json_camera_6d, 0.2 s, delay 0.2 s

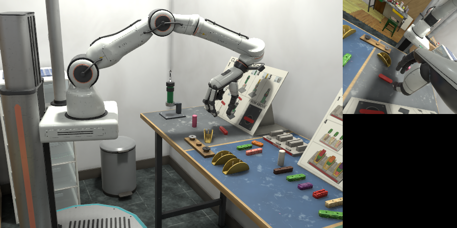R 215 -12 1509, -2 95 31, -98 5 -22, 43, tips 21 34 176, 34 99 178, 9 98 177, -14 57 94, -30 55 84. Base. Camera 549, 1 -95 -32
{"arm": {"position": [0.215, -0.012, 1.509], "rotation": [0.219, 0.306, -0.927, -0.975, 0.047, -0.215], "gripper": 0.043, "thumb": [0.021, 0.034, 0.176], "index": [0.034, 0.099, 0.178], "middle": [0.009, 0.098, 0.177], "ring": [-0.014, 0.057, 0.094], "little": [-0.030, 0.055, 0.084]}, "base": [0.000, 0.000, 0.000]}

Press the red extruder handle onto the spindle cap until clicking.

{"arm": {"position": [0.217, -0.006, 1.509], "rotation": [0.219, 0.306, -0.926, -0.976, 0.051, -0.214], "gripper": 0.042, "thumb": [0.021, 0.036, 0.176], "index": [0.034, 0.097, 0.178], "middle": [0.009, 0.096, 0.177], "ring": [-0.014, 0.057, 0.093], "little": [-0.030, 0.056, 0.084]}, "base": [0.000, 0.000, 0.000]}
